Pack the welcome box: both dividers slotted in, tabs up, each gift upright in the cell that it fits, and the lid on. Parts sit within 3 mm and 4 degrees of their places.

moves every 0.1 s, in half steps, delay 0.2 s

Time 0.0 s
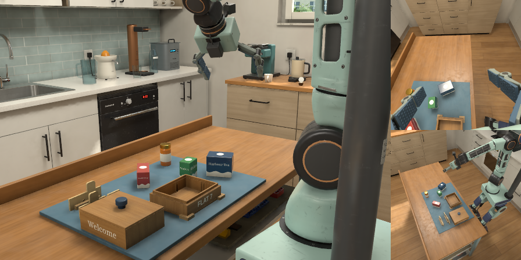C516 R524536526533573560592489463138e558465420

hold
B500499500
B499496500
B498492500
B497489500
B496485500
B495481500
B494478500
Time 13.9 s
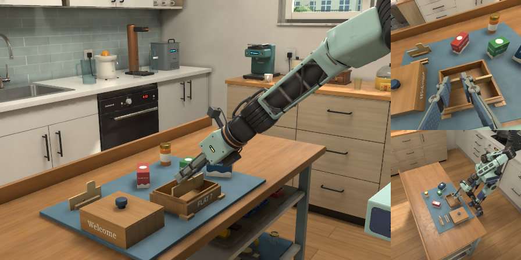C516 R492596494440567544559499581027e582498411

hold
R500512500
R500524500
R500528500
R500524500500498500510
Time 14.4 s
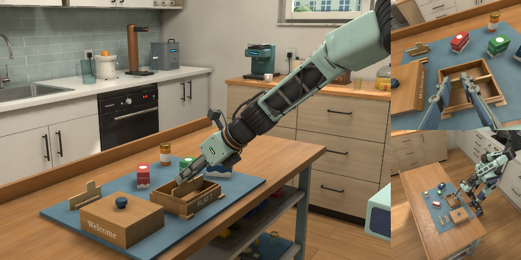C516 R492598494440567544559499581027e581499410

R502514501500500500508
R502506501500500500500
R500500500
R500498500
R500488500
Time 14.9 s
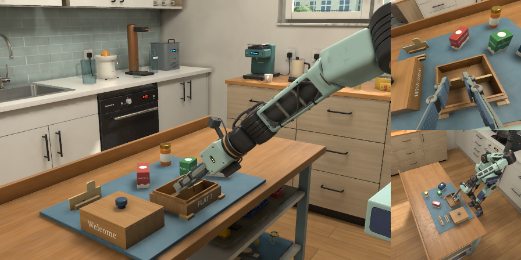C516 R492602494440567544558499581035e578506406

R498474499500500500515
R488456501
R472448502
R440462504
R410482507
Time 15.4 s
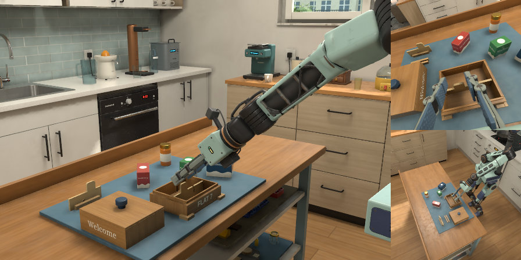C516 R490595494440567544558499581049e581499411

R394494508
R394496508
R395496506
R395500506e444528577
R395506506e442546560
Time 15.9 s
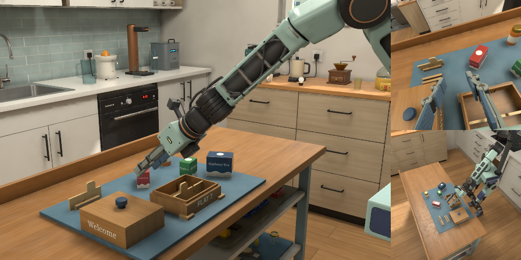C516 R465591496440567544559499581050e573490438

R395512505499498502500e440556555
R403514506e443562548
R415516505e450564538
R440516504
R464512500
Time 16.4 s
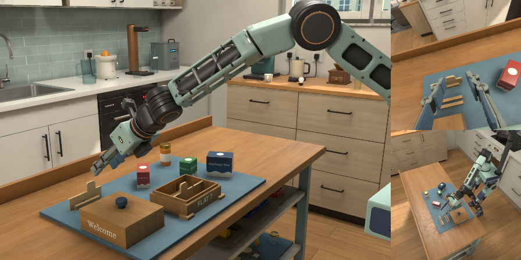C516 R437592498441567544559499581050e557502457

R483508498
hold
hold
hold
R498510499
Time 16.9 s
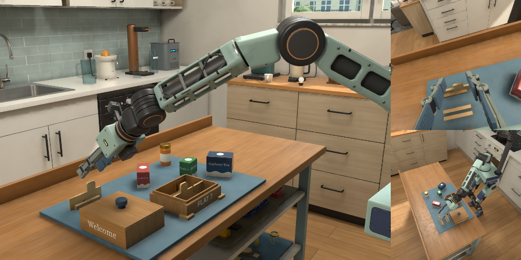C516 R431594499440567544559500581050e552510461

R495522502
R495534502
R495538502
R497534501
R500524500
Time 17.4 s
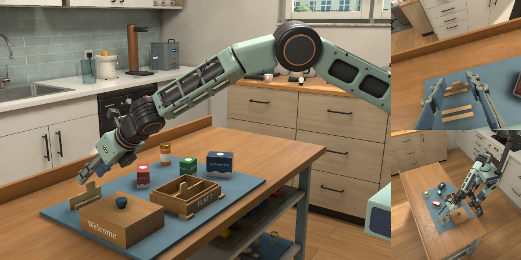C516 R430599499440567544559500581050e550513461

R501512498
hold
R500500500
R500500500500500500469
hold
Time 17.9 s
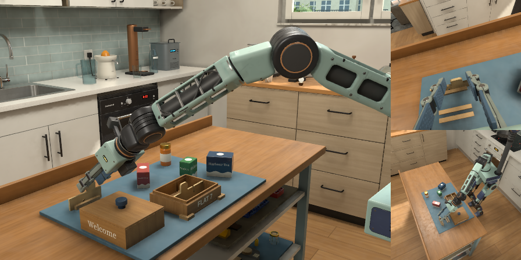C516 R429604499440567544559500581050e549516460

hold
hold
hold
hold
R502498501
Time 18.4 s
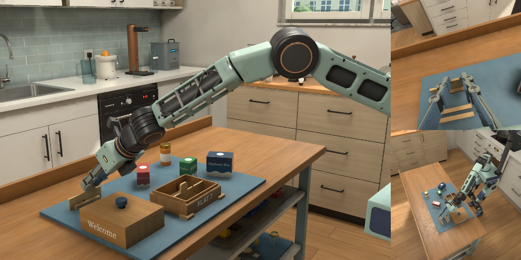C516 R429604499440567544558500581027e549516460

R500488500
R500472500
R507458504501492503500
R517454506502480505500
R524462510505472509500
R531476510506466510500
